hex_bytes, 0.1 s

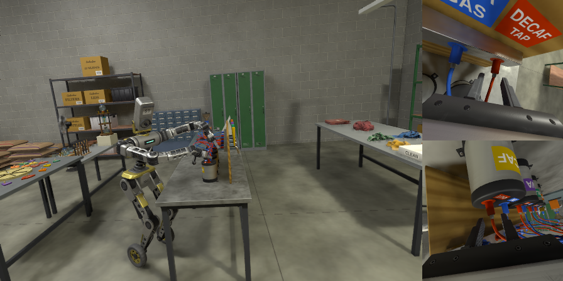R -63 550 1920, 54 50 68, -79 1 62, 37. L 22 474 1919, 48 82 -32, -6 -34 -94, 36. Base. Camera 1500, -2 21 98, 100 7 0

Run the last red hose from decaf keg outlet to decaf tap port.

800800800800800800AAF8038017FC800800800AB0800800800
